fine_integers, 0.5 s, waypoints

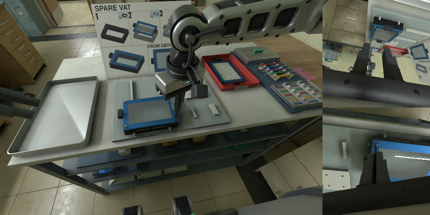R 360 -100 112, 0 0 -100, -35 94 0, 3. L 352 246 183, 1 -77 -63, 100 1 0, 24. Base. Head -10 50. Camera 116 -13 413, 63 -11 -77, -17 -99 0
35995,-10018,11174,5578,-30880,-16,340,35239,24614,18299,16808,17033,-7912,2418,0,0,0,-1682,8785

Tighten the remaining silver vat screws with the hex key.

36000,-10089,10854,1602,-31363,-7,46,35241,24605,18291,16793,17023,-7927,2419,0,5,3,-1681,8784
